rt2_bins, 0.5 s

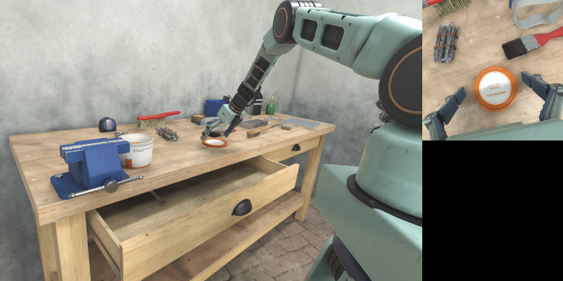R 273 -739 907, 39 -38 -83, -71 -71 -1, 138. Camera 299 264 1195, -1 -96 -29, -100 -1 9

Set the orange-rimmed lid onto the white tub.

0 129 127 119 128 128 128 0
